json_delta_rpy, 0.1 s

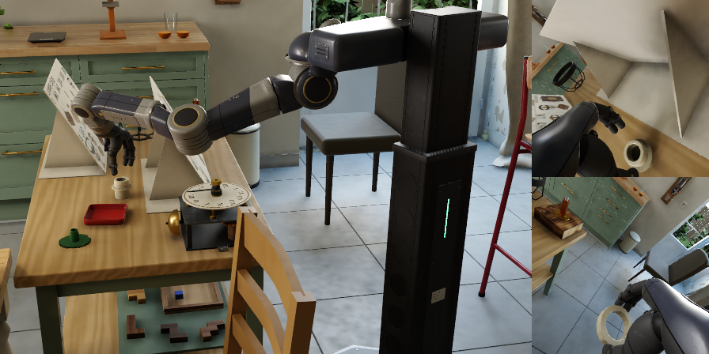R 484 -100 1002, 0 0 -100, 94 -34 0, 53, tips 15 11 124, 24 79 125, 6 79 125, -10 42 56, -22 42 51. L 507 526 891, 0 0 -100, -64 77 0, 60, tips 15 -10 124, 24 -84 126, 7 -84 125, -10 -40 66, -22 -39 60. Base. Camera -1232 1202 1576, 78 -51 -36, -55 -84 1

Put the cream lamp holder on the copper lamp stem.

{"right": {"grip": 0.39}, "left": {"position": {"x": -0.4, "y": -0.2, "z": -4.8}}}
